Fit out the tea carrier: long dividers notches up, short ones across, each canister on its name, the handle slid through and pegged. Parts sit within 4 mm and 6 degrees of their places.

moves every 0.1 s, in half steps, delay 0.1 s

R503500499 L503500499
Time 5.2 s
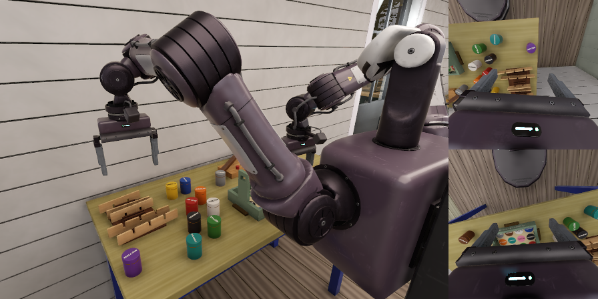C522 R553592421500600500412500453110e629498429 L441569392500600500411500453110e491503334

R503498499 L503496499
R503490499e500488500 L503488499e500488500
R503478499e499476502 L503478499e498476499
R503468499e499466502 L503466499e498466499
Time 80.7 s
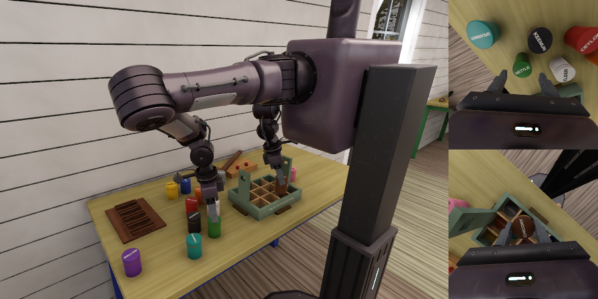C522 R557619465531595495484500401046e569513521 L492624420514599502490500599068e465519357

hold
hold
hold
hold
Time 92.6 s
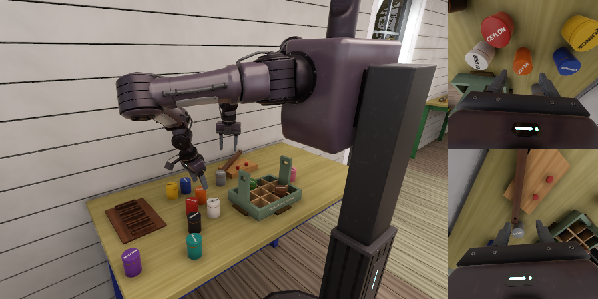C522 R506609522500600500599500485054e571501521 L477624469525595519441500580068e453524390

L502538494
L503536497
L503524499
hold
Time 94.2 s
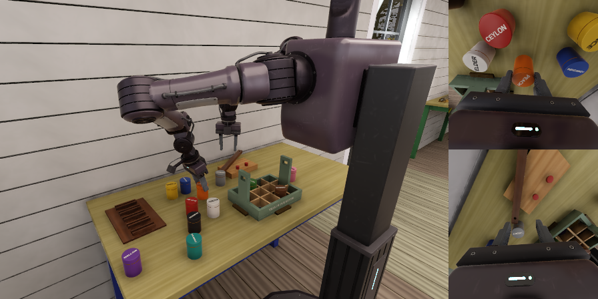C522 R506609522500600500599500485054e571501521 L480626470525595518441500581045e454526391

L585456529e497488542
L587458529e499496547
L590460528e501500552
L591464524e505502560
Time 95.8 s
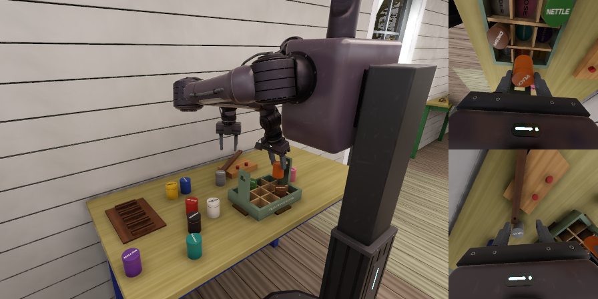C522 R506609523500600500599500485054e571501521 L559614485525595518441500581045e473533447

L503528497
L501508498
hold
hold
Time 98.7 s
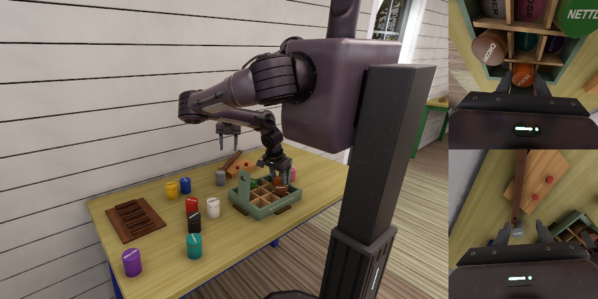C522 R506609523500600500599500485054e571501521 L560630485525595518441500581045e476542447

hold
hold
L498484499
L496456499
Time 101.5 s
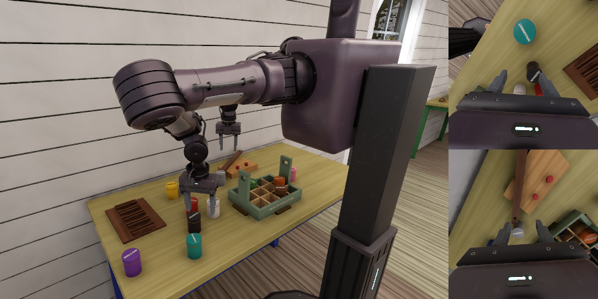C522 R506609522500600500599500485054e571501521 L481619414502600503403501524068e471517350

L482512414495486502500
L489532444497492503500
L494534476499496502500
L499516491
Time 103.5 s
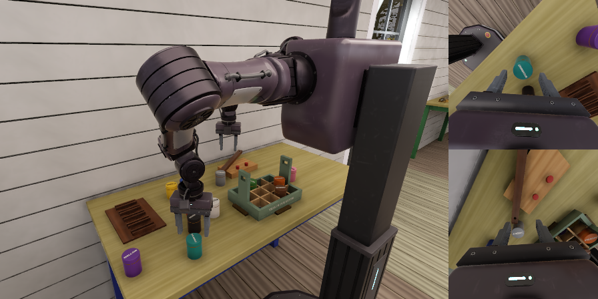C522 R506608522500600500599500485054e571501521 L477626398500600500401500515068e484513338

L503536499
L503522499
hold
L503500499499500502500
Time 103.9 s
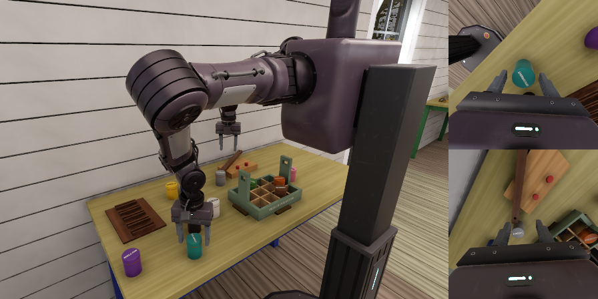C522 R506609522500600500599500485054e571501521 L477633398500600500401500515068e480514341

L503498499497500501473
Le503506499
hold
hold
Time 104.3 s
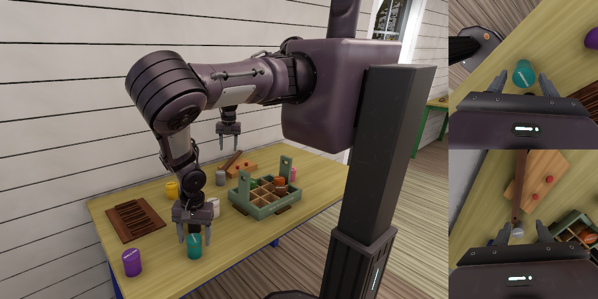C522 R506609522500600500599500485054e571501521 L478633398500600499401500515068e479515341

hold
hold
hold
hold
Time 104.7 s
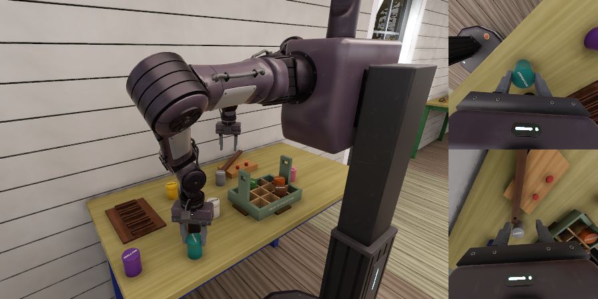C522 R506609522500600500599500485054e571501521 L477633398500600499401500515045e480515341

L502496501502500501494
L503472503
L508446512500500500500
L520436538
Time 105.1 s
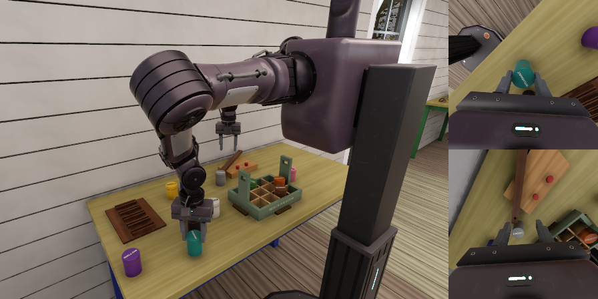C522 R506609522500600500599500485054e571501521 L478628398500600500401500515045e482514339

L529438565
L535452582
L538468592
L541472593
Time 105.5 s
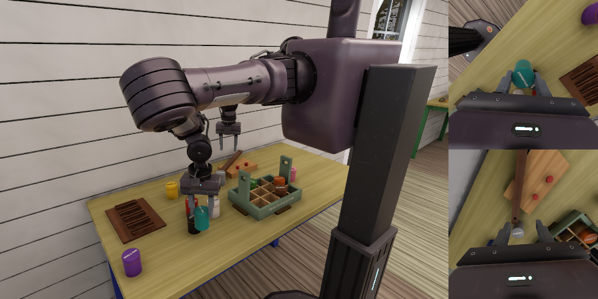C522 R506609522500600500599500485054e571501521 L483617413500600500401500515045e475516345

L541472593
L542472591
L541472593e451502638
L541472595e463486640
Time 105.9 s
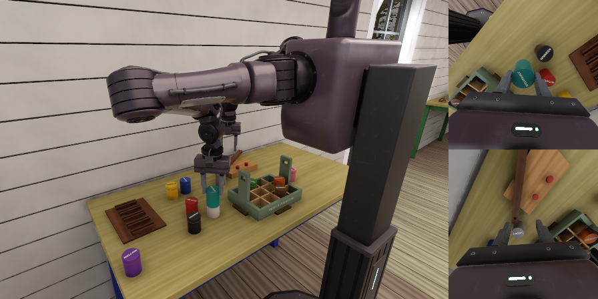C522 R506609522500600500599500485054e571501521 L492610434500600500401500515045e458520371

Re500502500 L541472593e480466640
L541472593e497450636
L541472593e509442626
L542472591e525442619
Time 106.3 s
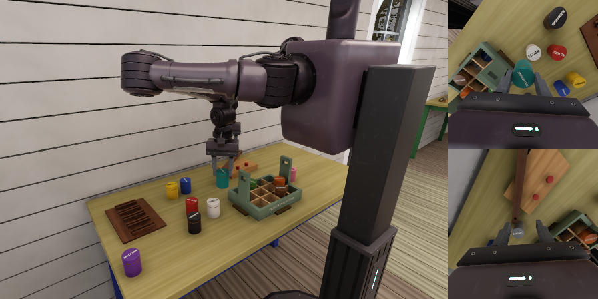C522 R506609522500600500599500485054e572501521 L500604455500600499401500515045e453513402

L547472591e532450607
L560476579e543456600
L574476565e548466593
L590482539e546482582
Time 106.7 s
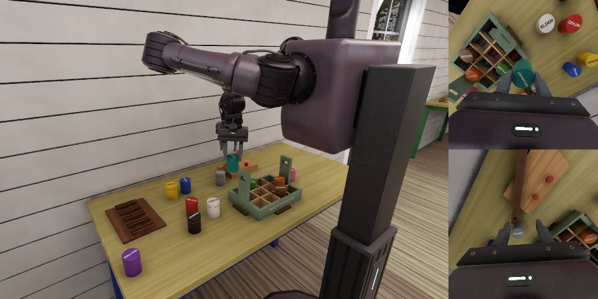C522 R506609523500600500599500485054e572501521 L511598474500600499401500515045e460502427

L601490515e550498577
L605496500e555504575
L604500491e557508569
L599520489e558518565
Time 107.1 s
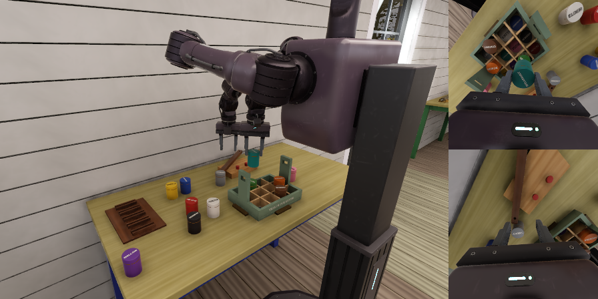C522 R506608522500600500599500485054e571501521 L533596478499600500401500515045e471500445

L585544490
L553572495
L522590498e520568525
L505582498e508566512
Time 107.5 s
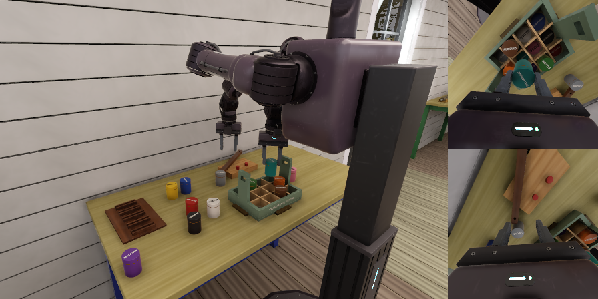C522 R506608523500600500599500485054e572501521 L548608477500600499401500515045e484507459

L501560496e502544505
L501530498
L501508498
hold
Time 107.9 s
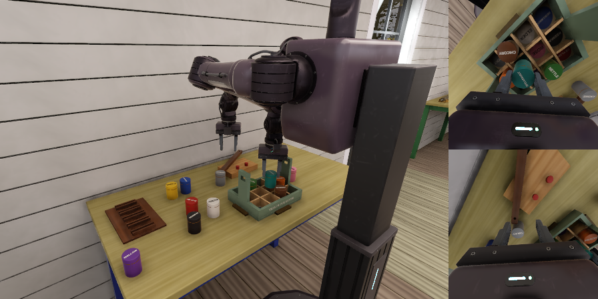C522 R506609523500600500599500485054e571501521 L548619477500600500401500515045e485517460

hold
hold
hold
L501500498
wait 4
L501500498
hold
hold
L501508498
L501516498
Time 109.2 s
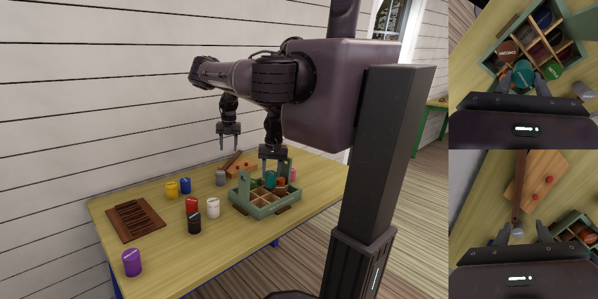C522 R506609523500600500599500485054e572501521 L548619477500600500401500515045e485517460

L501518498
L501520498
L503526499
L503530499
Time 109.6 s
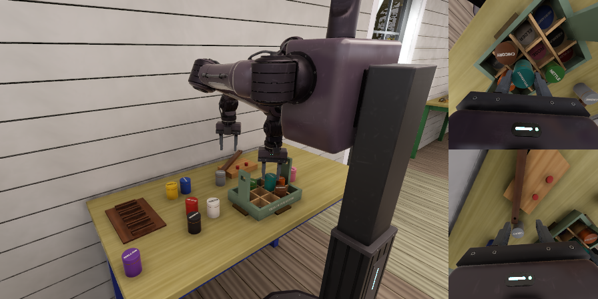C522 R506609523500600500599500485054e571501521 L548623476500600500401500515045e485520460

L501532498
L500530500
L501518498
hold
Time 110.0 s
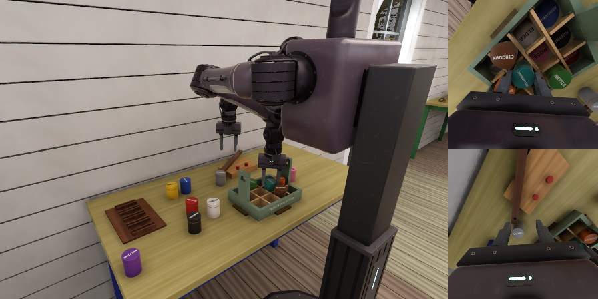C522 R506609523500600500599500485054e572501521 L548630477500600500401500515045e487524461

hold
L501502498502500501510
L501502498502500501508
hold
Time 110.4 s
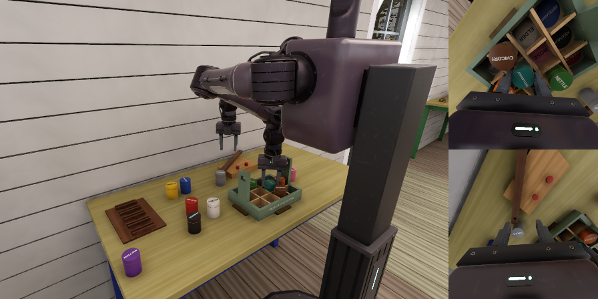C522 R506609523500600500599500485054e571501521 L548630477500600500401500515046e486524461

hold
L500484500
L496454499e491468496
L471448502e470454484
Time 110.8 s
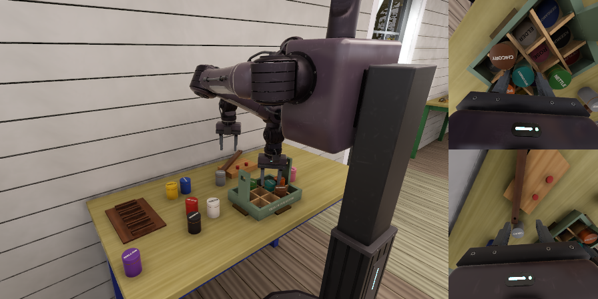C522 R506609523500600500599500485054e571501521 L548628477500600500401500515053e486524461

L434466505e447460465
L405484506e432468444
L395494507e434472438
L394496502
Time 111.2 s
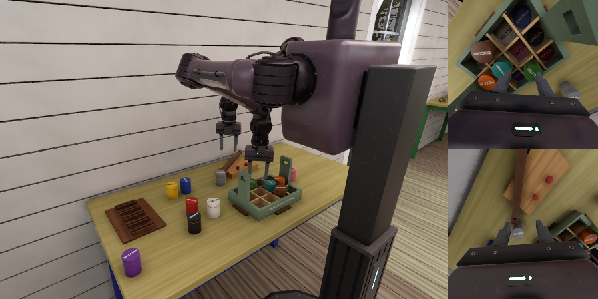C522 R506609522500600500599500485054e572501521 L532621478500600501401500515053e476515453

L395498494
L400500476
L407500458
L417500438500500500500e451504400
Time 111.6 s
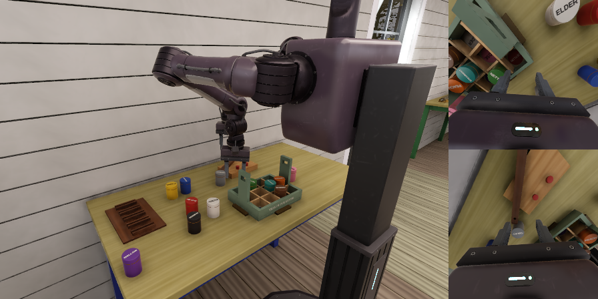C522 R506609523500600500599500485054e572501521 L509620474500600500401500515053e463511437

L428500425e454518386
L434500417e464522377
L434500415e476522368
L434500415500500500514e489520361
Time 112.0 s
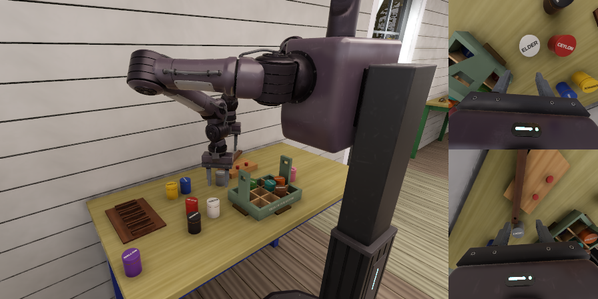C522 R506609522500600500599500485054e571501521 L493620458500600501401500516053e454513411

L436498415e502510366
Re498500499 L436498415e518516370
L436498415
L434500415
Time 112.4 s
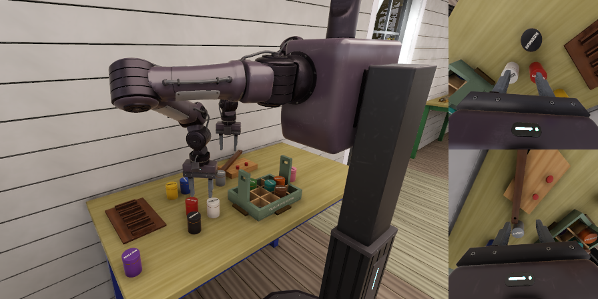C522 R506609522500600500599500485054e571501521 L478620439501600501401501516059e455517380

L434500415
L436498415
L435498417
L436500415
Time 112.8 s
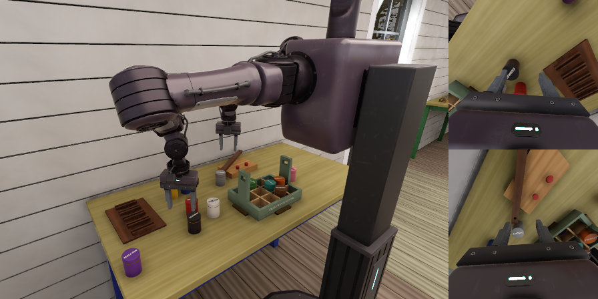C522 R506608522500600500599500485054e571501521 L464620420501600501401500516067e466519355

L436500415497500501500e551512445
L435498417
L435498417
L436500415
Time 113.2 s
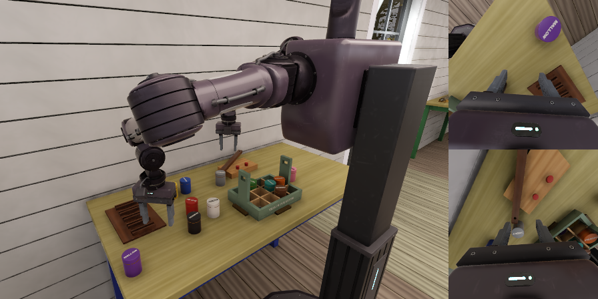C522 R506609522500600500599500485054e571501521 L449619401500600500401500516067e478521342

L437500418
L449510433e512502492
L470530456e500502500
L486532480e494500504
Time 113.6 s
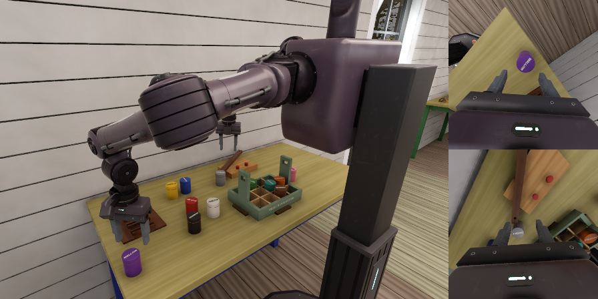C522 R506608522500600500599500485054e571501521 L437621385500600500401500515067e484521338

L497516492
hold
hold
hold
hold
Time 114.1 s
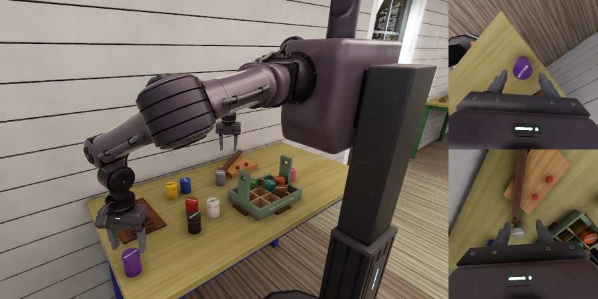C522 R506609522500600500599500485054e571501521 L435625383500600500401500516067e483521338

L504500501
L503500503
hold
hold
hold
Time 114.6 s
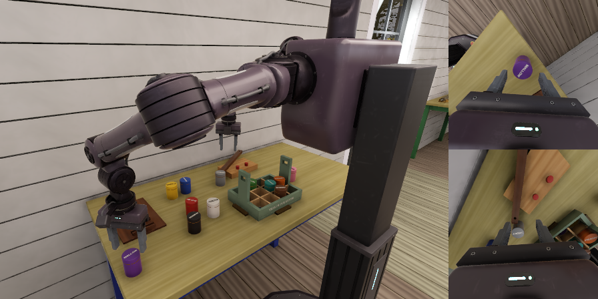C522 R506609522500600500599500485054e571501521 L435625383500600500401500516067e482521339

R497492486
R487490472500500500515
R477514455 L503498499
R471544442
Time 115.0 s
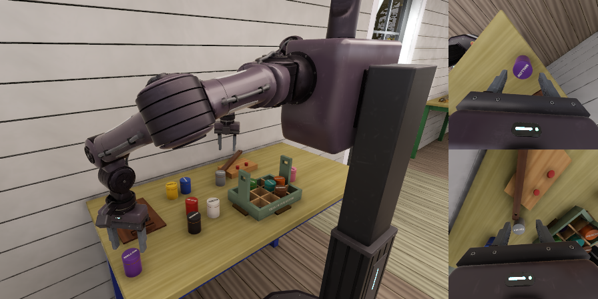C522 R504608518500600500599500484054e570500520 L436625383500600500401500516067e482521339

R471558437e463556475
R472560444e467570474
R484554464e478564485
R496544483
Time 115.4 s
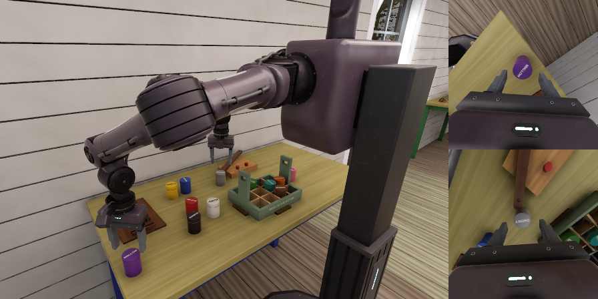C522 R497620506500600499599500485069e562512514 L435625383500600500401500516067e483521338

R501524496
R503508499
hold
hold
hold
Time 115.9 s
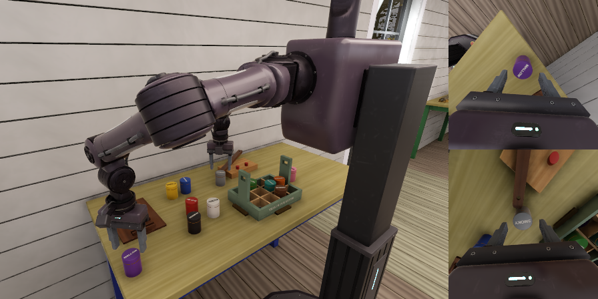C522 R497625505500600500599500485069e561518512 L435625383500600500401500516067e482520339

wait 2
R501514498e497518497
R499530497e494536493
R501538498e495536492
R503536499e495534492
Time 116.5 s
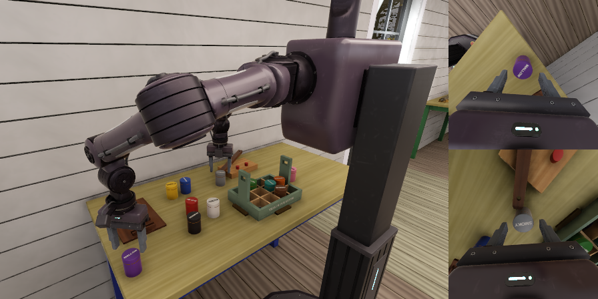C522 R496629504500600499599500485069e561521512 L436625383500600500401500516067e482520339

R503522499e496524494
R503508499
hold
R504500501502500501473
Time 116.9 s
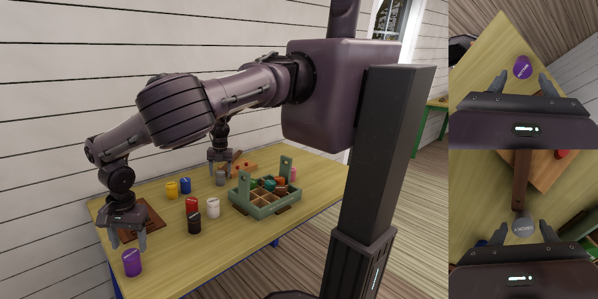C522 R496633504500600500599500485069e560526511 L435625383500600500401500516067e483520339

hold
R503500499500500500500
hold
R503500499
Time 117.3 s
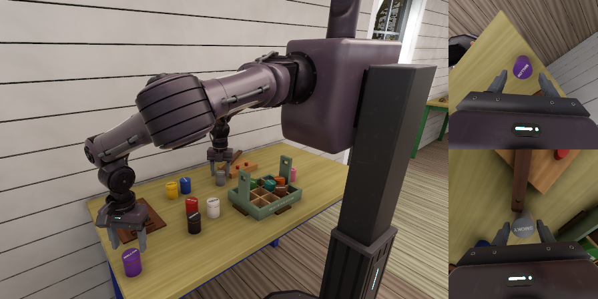C522 R496633504500600500599500485050e560526511 L436625383500600500401500516067e483521339

hold
R504494500
R508470495500500500494
R514444486
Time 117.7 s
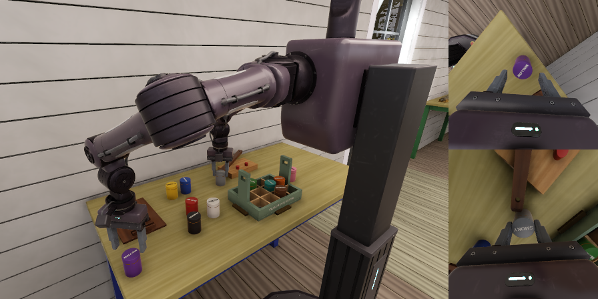C522 R497632504500600500599500485046e561526511 L435625383500600500401500516067e483521339

R534432468
R554430450
R567436442
R575446443
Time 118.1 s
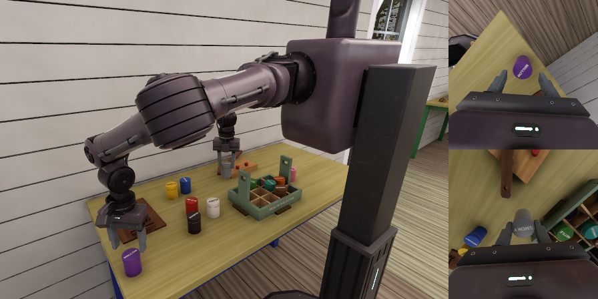C522 R505617496500600500599501485046e566517518 L435625383500600500401500516067e483521339

R586462449e542474531
R594474457e544480530
R601486462e548490531
R605494466e549498529
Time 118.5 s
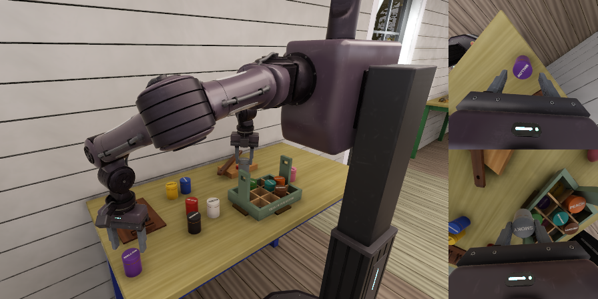C522 R524609486499600500599501485046e576511526 L435625383500600500401500516067e483521338

R607500466e548500527
R605500467e541500520
R605498467
R602502469
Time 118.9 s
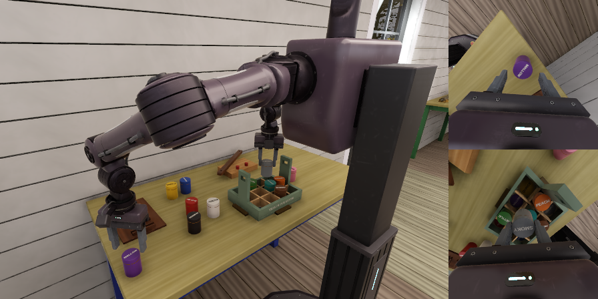C522 R547608479500600500599500485046e587510532 L436624383500600500401500516067e482520339

R598518469
R587534474
R556546483
R524550494
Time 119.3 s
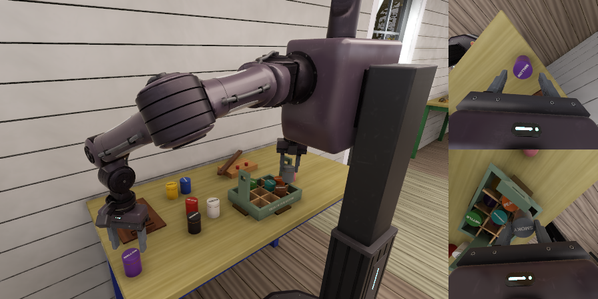C522 R567614473500600500599500485046e593515535 L436624383500600500401500516067e482520339

R509532499
R503512499
hold
R503500499
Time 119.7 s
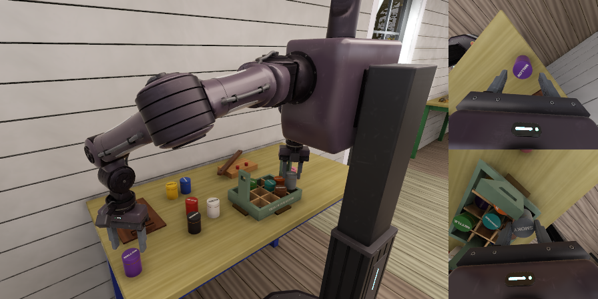C522 R568619473500600500599500485046e594520535 L435625383500600500401500516067e482520339

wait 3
R503506499
R501514498
R500518500
R502520501
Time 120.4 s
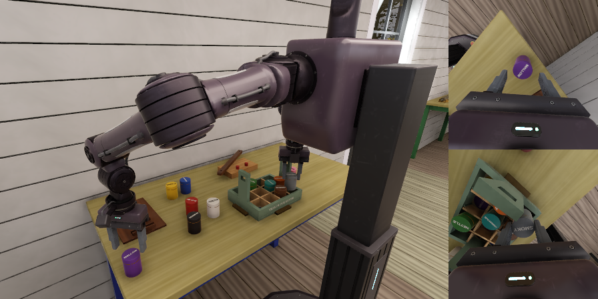C522 R568621473500600500599500485046e593521535 L436625383500600500401500516067e482520339

R503526499
R503532499e496516499
R503532499e496516499
R503528499e499516497
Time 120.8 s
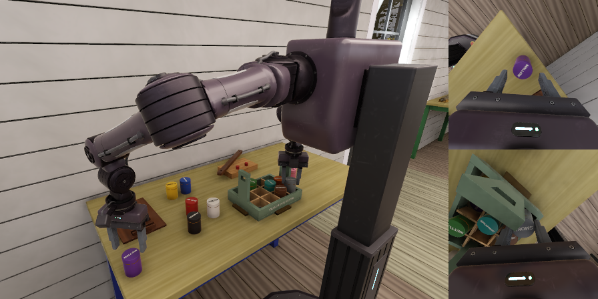C522 R568626473500600500599500485046e593525535 L436625383500600500401500516067e482521339

R503518499
hold
hold
hold
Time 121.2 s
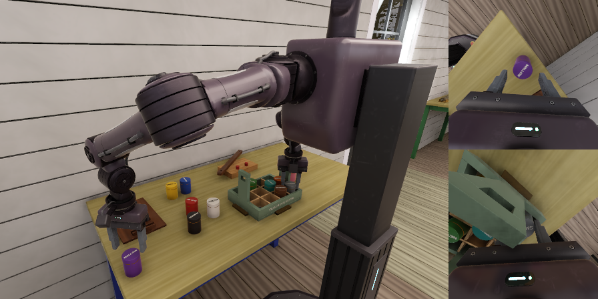C522 R567630473500600500599500485046e593527534 L436625383500600500401500516067e482520339

R504500500500500500510 L503514497
R504500500500500500508 L505530493
L504538495
L503536497
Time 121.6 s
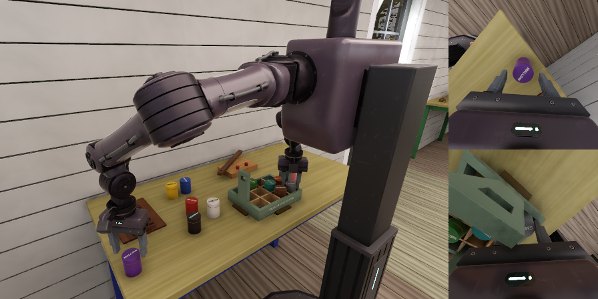C522 R568630473500600500599500485047e593527534 L436629383500600500401500516067e481520339

L503522499
hold
hold
L504500500502500501473
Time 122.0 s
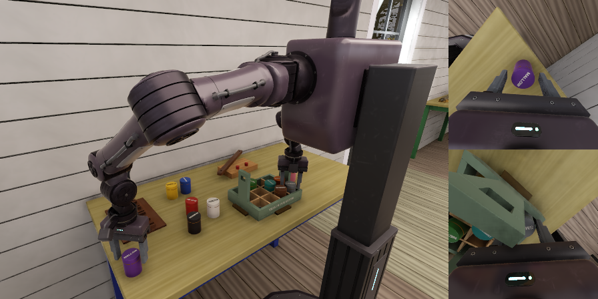C522 R568630473500600500599500485054e593527534 L436633383500600500401500516067e479520341

hold
hold
hold
hold
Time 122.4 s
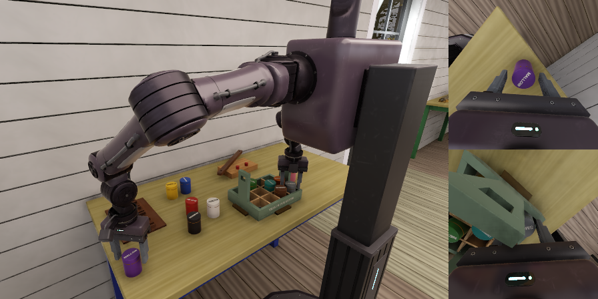C522 R568630473500600500599500485054e593527534 L436633383500600500401500516066e480520341

hold
hold
hold
R502496501 L502494501500500500494
R502470501 L505468504e516506487
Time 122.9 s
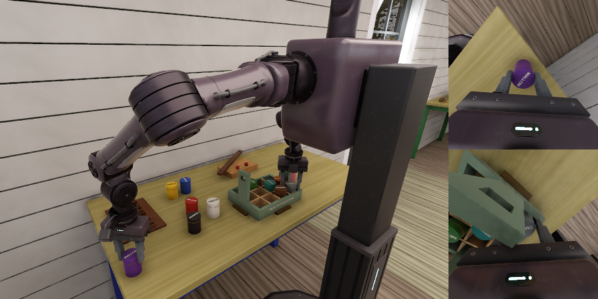C522 R568630473500600500599500485054e593527534 L436633383500600500401500516045e480520341

R503440499 L512442513e525506480
R503416497 L532436538e518504486
R502402501500500500515 L553448563e503504499
R496398509e516420502 L564466578
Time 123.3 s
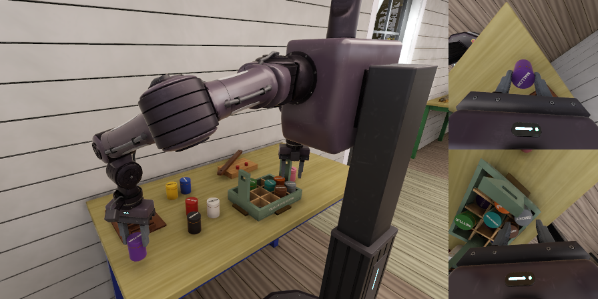C522 R568615473500600500599500485054e593519535 L441622389500600501401500515045e484521338

R490404520e525400497 L568478584
R475430544e543416499 L570482585
R456458569e552450503 L570484585
R446482584 L569484587
